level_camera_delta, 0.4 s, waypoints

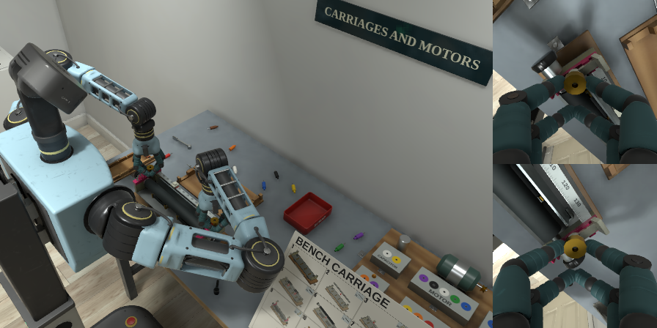R -65 928 784, 2 100 -9, 99 0 16, 18, tips 19 -16 130, 19 17 131, -19 5 126, -19 -5 126. L -289 928 1009, 1 100 -8, 99 0 16, 18, tips 19 17 130, 19 -17 131, -19 -6 126, -19 5 126. Base. Camera 1039, 2 66 75, 100 -3 0

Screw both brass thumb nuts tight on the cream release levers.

R483499507500623500485t500521491i500469484m500483490r500518490 L483499506500623500485t500481492i500531483m500517490r500483490 B500500500
